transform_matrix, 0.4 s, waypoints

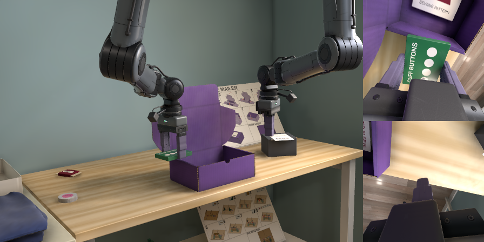R 359 -248 135, 0 1 -100, 63 -78 -1, 0. L 313 133 120, 0 -1 -100, -93 -36 0, 68. Base. Camera -914 531 450, 93 -33 -17, -34 -94 -4
right matrix: 0.775 0.632 0.003 0.359 0.632 -0.775 0.010 -0.248 0.008 -0.006 -1.000 0.135; gripper: 0.000
left matrix: 0.359 -0.933 0.004 0.313 -0.933 -0.359 -0.006 0.133 0.007 -0.001 -1.000 0.120; gripper: 0.068
base: 0.000 0.000 0.000

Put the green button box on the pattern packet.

right matrix: 0.775 0.632 0.002 0.359 0.632 -0.775 0.011 -0.248 0.009 -0.007 -1.000 0.135
left matrix: 0.255 -0.967 0.006 0.350 -0.967 -0.255 -0.012 0.001 0.013 -0.003 -1.000 0.113; gripper: 0.058
